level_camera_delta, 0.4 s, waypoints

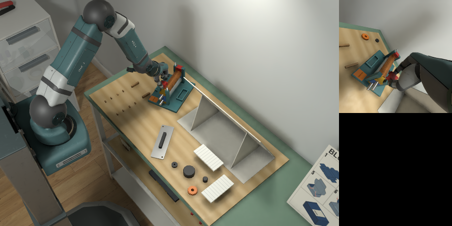R -58 1303 1200, 14 99 -8, 50 0 87, 7, tips 15 31 124, 15 61 126, 7 45 63. Base. Camera 1467, -2 78 62, 100 2 0

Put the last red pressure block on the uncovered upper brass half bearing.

R499506503500500500493t501515495i502485495m500500500 B500500500
